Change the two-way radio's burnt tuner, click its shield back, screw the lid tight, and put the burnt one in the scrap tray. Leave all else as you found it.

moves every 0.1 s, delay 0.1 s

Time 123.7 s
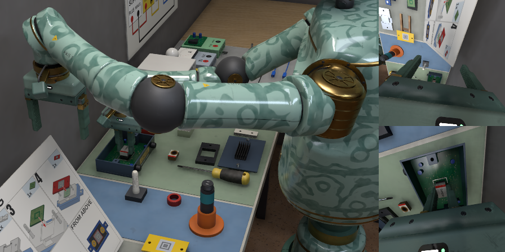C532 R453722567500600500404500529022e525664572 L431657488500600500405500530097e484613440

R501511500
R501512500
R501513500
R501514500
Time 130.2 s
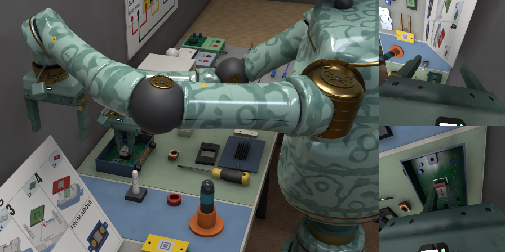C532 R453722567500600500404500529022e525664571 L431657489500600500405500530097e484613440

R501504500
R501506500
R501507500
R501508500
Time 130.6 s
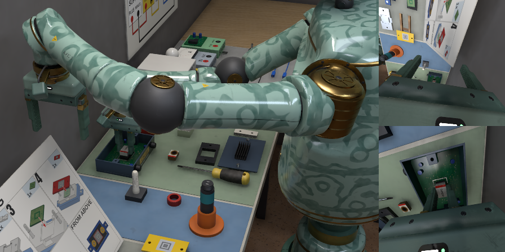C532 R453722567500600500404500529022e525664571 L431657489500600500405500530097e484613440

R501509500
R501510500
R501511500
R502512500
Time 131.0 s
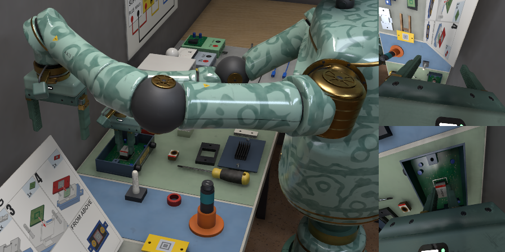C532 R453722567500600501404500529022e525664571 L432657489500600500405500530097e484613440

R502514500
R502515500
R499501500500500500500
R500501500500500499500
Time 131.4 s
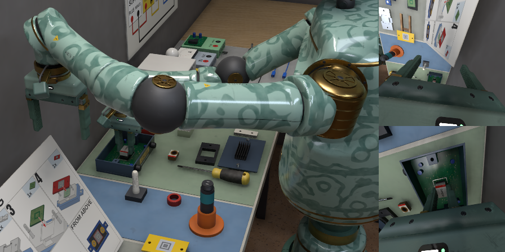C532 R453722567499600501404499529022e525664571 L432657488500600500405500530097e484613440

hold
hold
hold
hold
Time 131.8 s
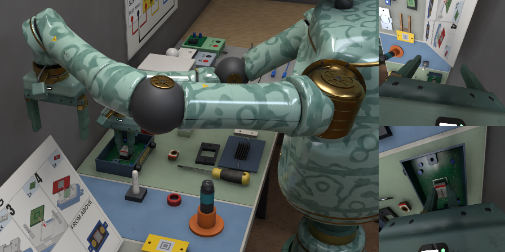C532 R453722567500600501404500529022e525664571 L431657489500600500405500530097e484613440

R501500499
R501498499
R501497499
hold
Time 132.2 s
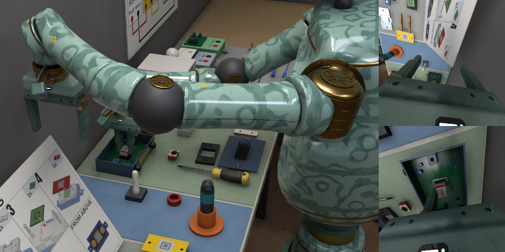C532 R453722567500600501404500529022e525665571 L431658489500600500405500530097e484613440

R500498499
R500499499
hold
hold
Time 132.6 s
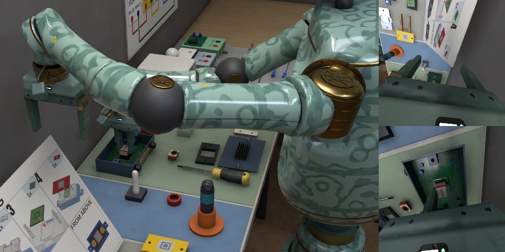C532 R453722566500600501404500529022e525664571 L431657489500600500405500530097e484613440

L501500500
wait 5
R500500500
R500502500
R501502500
R501503499
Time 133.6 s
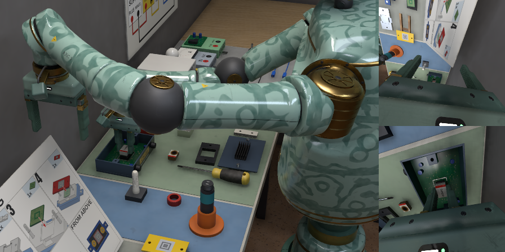C532 R453722567500600501404500530022e525664571 L431658489500600500405500530097e484613440

R501504499
R501504499
R501505499
R501506499
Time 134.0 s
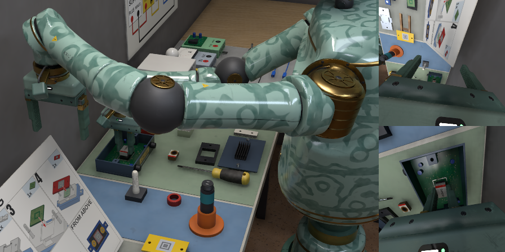C532 R453722567500600501404499530022e525664571 L431657489500600500405500530097e484613440

R501508499
R501509499
R501510499
R501511499
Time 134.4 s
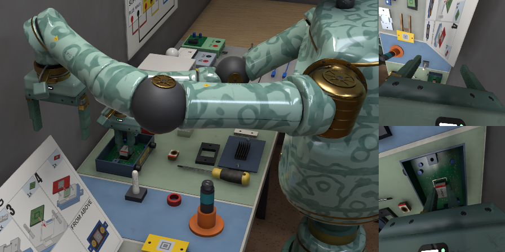C532 R453722567499600501404499529022e525664571 L432657489500600500405500530097e484613440

R501512499
R501513499
R501514499
R498501500
R499501500
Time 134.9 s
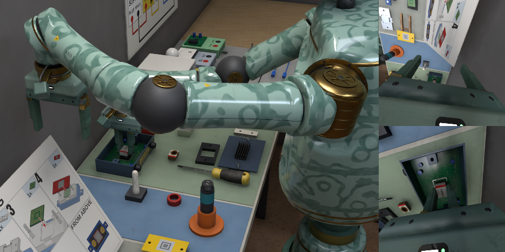C532 R453722567499600501404499529022e525663571 L432657489500600500405500530097e484613440

hold
hold
hold
hold
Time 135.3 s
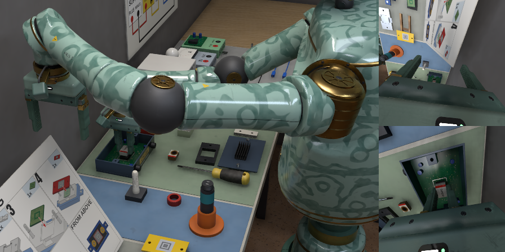C532 R453722567500600501404500529022e524663570 L431657489500600500405500530097e484613440

R501500499
R501499499
R501498499
R501497499
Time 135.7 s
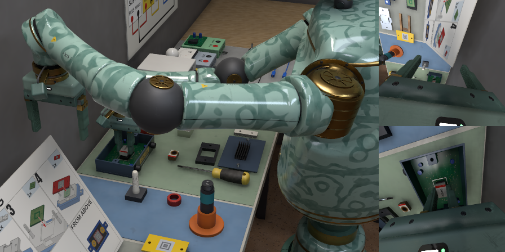C532 R453722567500600501404500529022e525664570 L431658489500600500405500530097e484613440

hold
hold
hold
hold
hold
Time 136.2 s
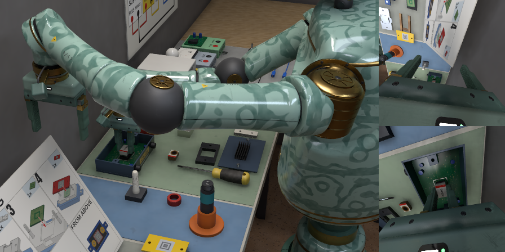C532 R453721566500600501404500529022e525664570 L431658489500600500405500530097e484613440

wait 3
R501500501
R501501501
R501502500
R501503499
R501503500
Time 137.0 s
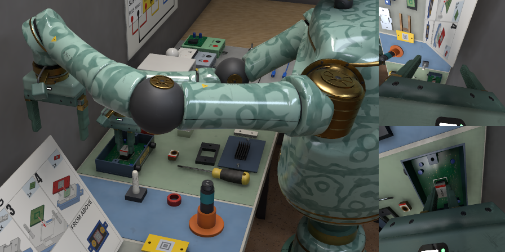C532 R453722566500600501404500529022e525664570 L431658489500600500405500530097e484613440

R501504500
R501505500
R501505500
R501506500
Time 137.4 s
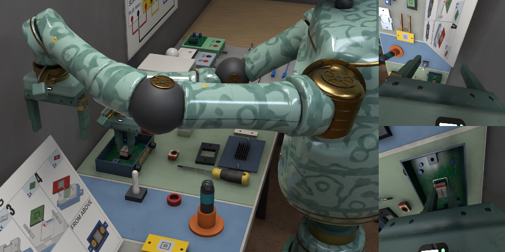C532 R453722566500600501404500530022e525664570 L431657489500600500405500530097e484613440

R501508500
R501508500
R501509500
R501511500
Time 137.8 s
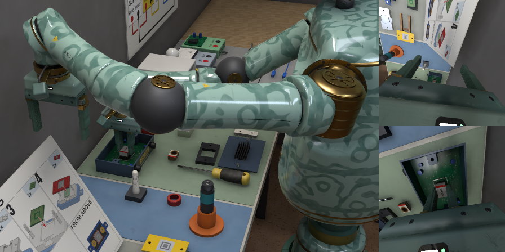C532 R453722566500600501404499529022e525664570 L432657489500600500405500530097e484613440

R501512500
R501512500500500499500
R501513500
R501514500
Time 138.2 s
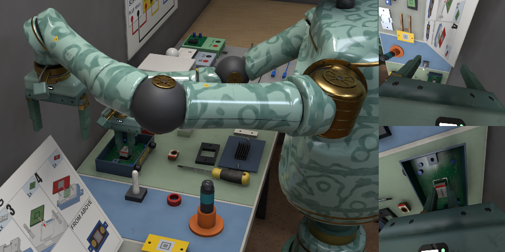C532 R453723566500600501404499529022e525663570 L432657489500600500405500530097e484613440

R501515500
R501515500
R498501500500500500500
R500501500
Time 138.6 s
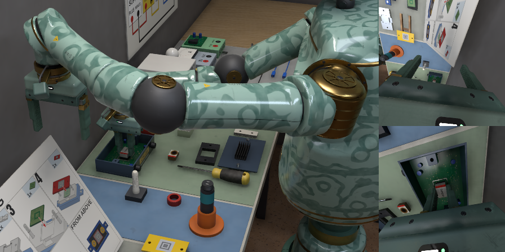C532 R453724566501600501404500529022e524662570 L432657489500600500405500530097e484613440

hold
hold
hold
hold
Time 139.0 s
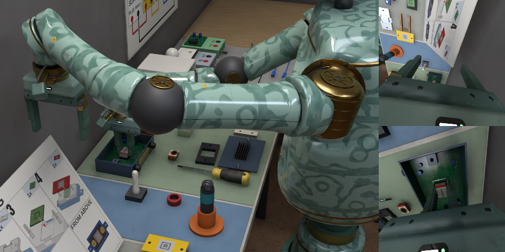C532 R453724566501600501404500529022e525663570 L431657489500600500405500530097e484613440

hold
R500500499
R500499499
R500498499
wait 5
R500499500
R500499500500500500513
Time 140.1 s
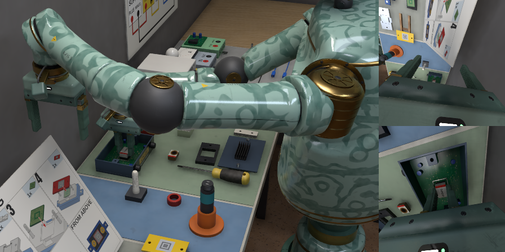C532 R453724566501600501404500529022e525663570 L431658489500600500405500530097e484613440

R500500500
hold
R500500500
R500499500 L501500500
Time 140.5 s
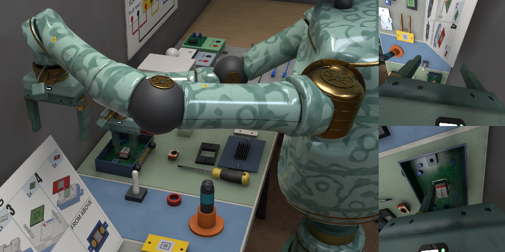C532 R453724566501600501404500529035e524663570 L431658489500600500405500530097e484613440

R501496500
R501492500
R502486502500500501500
R505480504500500502500
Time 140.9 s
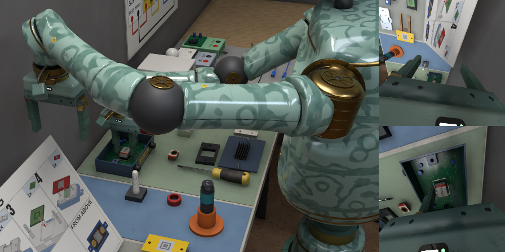C532 R453722566501600501404500529035e525663570 L431658489500600500405500530097e484613440

R514478510501500504500
R523478516502500506500
R533481523502500508500e533541528
R539483527502500510500e539540537
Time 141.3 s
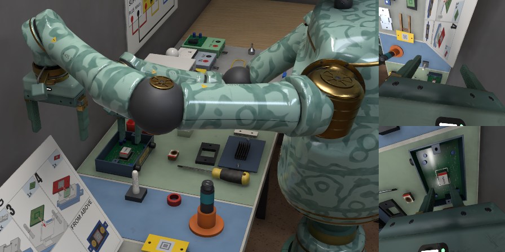C532 R457713570494600503405494529035e532674573 L431658489500600500405500530097e484613440

R544484529503500511500e542535541
R545484530503500511500
R545484530503499511500
R544484531503499511500
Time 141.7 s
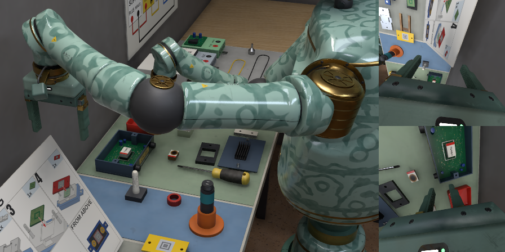C532 R475706582478597507407477529035e549689589 L431658489500600500405500530097e484613440

R544484531504500511500
R544484531504500511500e547512523
R540485529503500510500e545510516
R535487525502500509500
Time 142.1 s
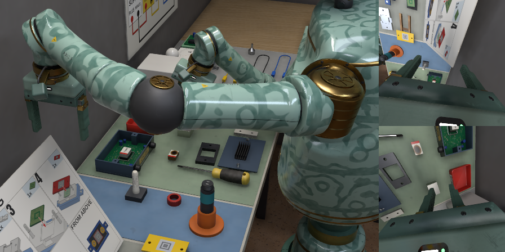C532 R493699594461592511412460527035e568696599 L431658489500600500405500530097e484613440

R526491519502501506500
R517494512502501504500
R508497507
hold
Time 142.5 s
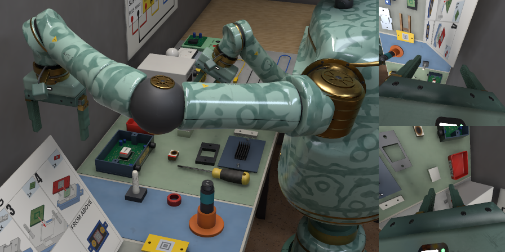C532 R504695602452587513417450526035e581698600 L431658489500600500405500530097e484613440

hold
hold
B500497500
B501487500
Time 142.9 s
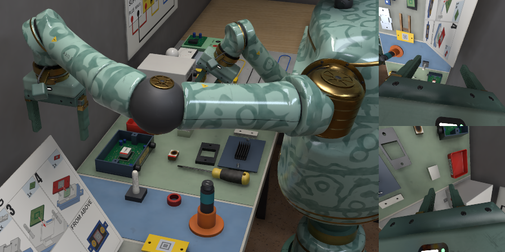C532 R505695603452587514417450526035e582699600 L431658489500600500405500530097e484613440

B501474500
B502461500
B502452500
B503448501
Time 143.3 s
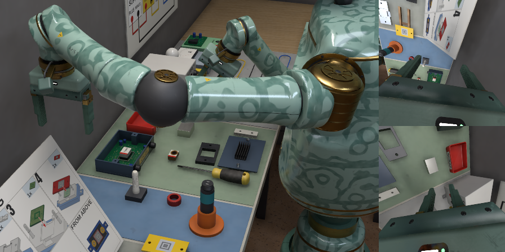C532 R507695612452587514417450526035e584698610 L433658498500600500405500530097e487613449

B502449501
B502453500
B502461500
B502473500
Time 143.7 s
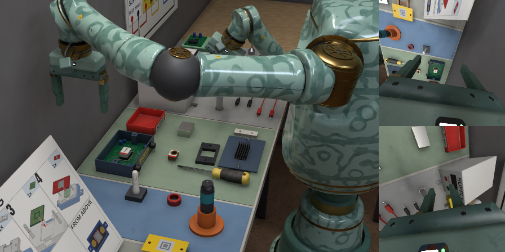C532 R512695633452587514417450526035e589698630 L438658519500600500405500530097e492613470

B501487500
hold
hold
hold
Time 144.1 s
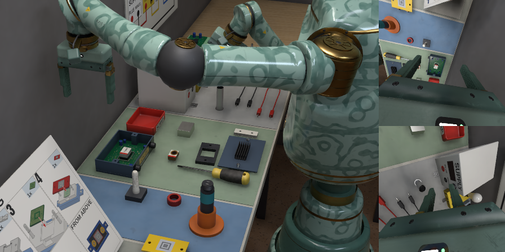C532 R513695640452587514417450526035e591698637 L440658526500600500405500530097e493613477

hold
hold
hold
hold
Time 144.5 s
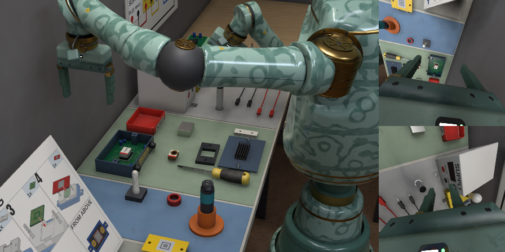C532 R513695640452587514417450526035e591698637 L440658526500600500405500530097e493613477

hold
hold
L503502504500502500468
L506506508500505500500
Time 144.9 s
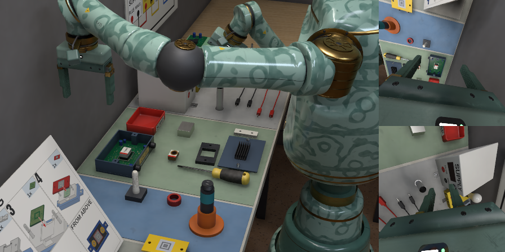C532 R513695640452587514417450526035e591698637 L440658525500600500405500530097e493613477

L512511516500509500500
L516516523500513500500
L521521528500516500500
L523523532500518500500
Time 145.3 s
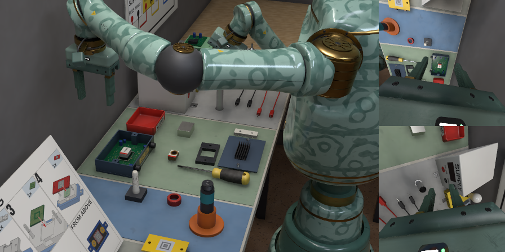C532 R513695640452587514417450526035e591698637 L444662532500600500409500542065e492616478

L524524534500519500500
L524525534500519500500
L524525533500519500500
L524524533500519500500
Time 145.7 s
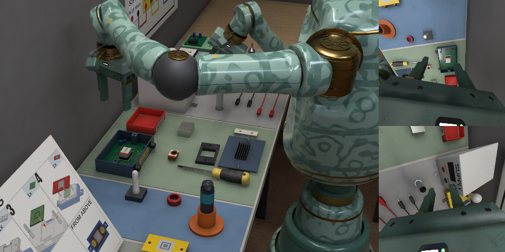C532 R513695640452587514417450526035e591698637 L454673545500600500423500564065e491622483

L524524534501519500500
L524525534501519500500
L524524533500519500500e499521524
L524524533500519500500
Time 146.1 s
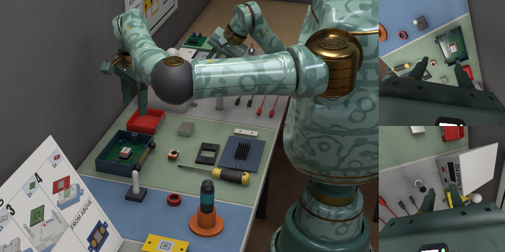C532 R513695640452587514417450526035e591698637 L463682557500600500441500581065e490628491

L524524533500519500500
L524525533500519500500
L524525534500519500500
L524525534500519500500
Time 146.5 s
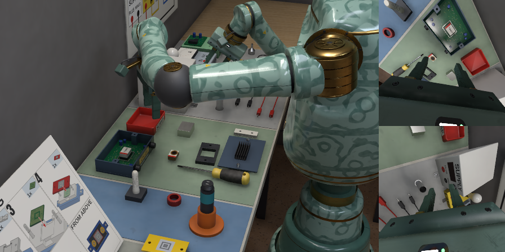C532 R513695640452587514417450526035e591698637 L474694573500600500469500595065e490637502

L524524533500519500500
L524524533501519500500
L524524533501519500500
L524524532500518500500
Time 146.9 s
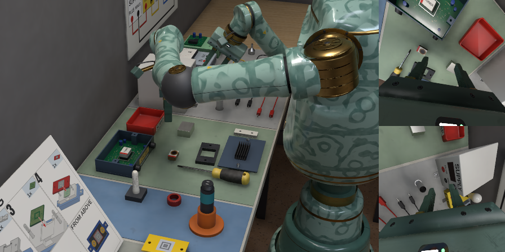C532 R513695640452587514417450526035e591698637 L484704587500600500497500600065e494645515

L522522530500517501500
L519519526501515501500
L513513518501511500500
L508508511500507500500
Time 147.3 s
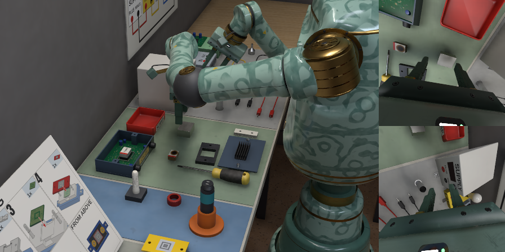C532 R513695640452587514417450526035e591698637 L493714600500600500522500598065e500651528

L504503505
L502501502
hold
hold
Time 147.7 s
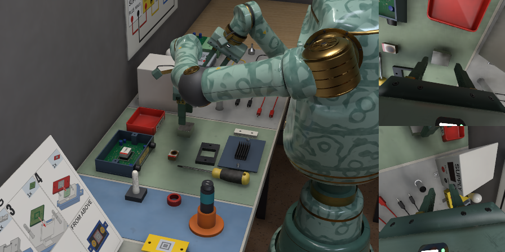C532 R513695640452587514417450526035e591698637 L496716603500600500528501596065e502652531

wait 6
L501504498
L502508498
L502514498
L501518499
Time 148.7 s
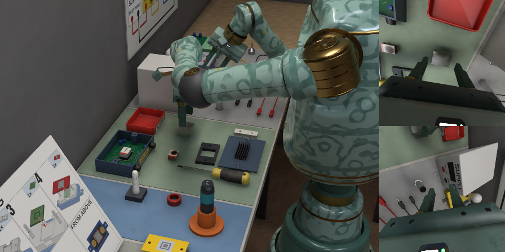C532 R513695640452587514417450526035e591698637 L496718603500600500528500596065e502653531

L501517499
L501512500
L500506500
hold
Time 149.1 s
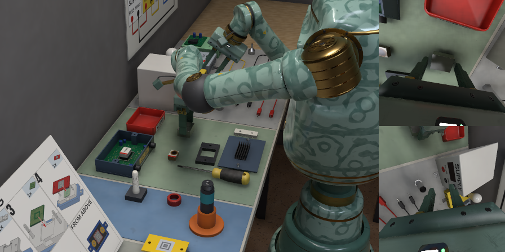C532 R513695640452587514417450526035e591698637 L496724602500600500528500596065e504657531

hold
L501499500501500500460
L501499500501500500460
L500500500500500500460
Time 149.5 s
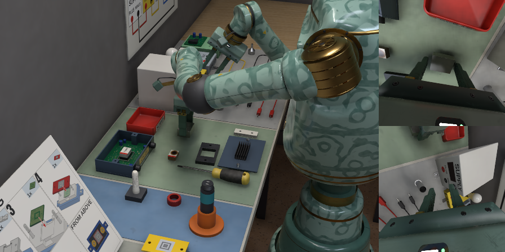C532 R513695640452587514417450526035e591698637 L496725602500600500528500596065e504657531

L500500500500500500490
L500499500500500500490
L500496500500500500490
L500492500
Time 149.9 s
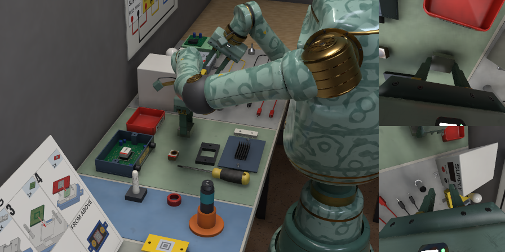C532 R513695640452587514417450526035e591698637 L496725602500600500528500596050e504657531

L501487500
L500484499
L500485499
L500489500
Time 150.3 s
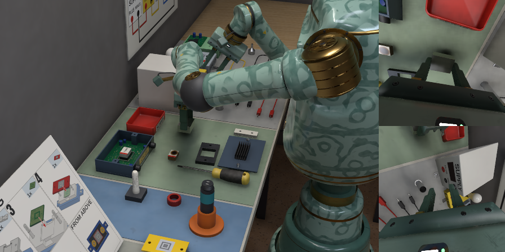C532 R513695640452587514417450526035e591698637 L496720602500600500528500596050e503655530

hold
hold
hold
L497495497
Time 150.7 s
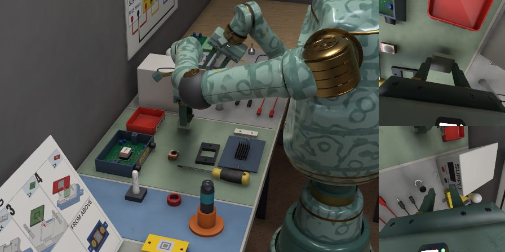C532 R513695640452587514417450526035e591698637 L496717602500600500528500596050e502653530

L492489493
L484481487
L478475480
L470475475
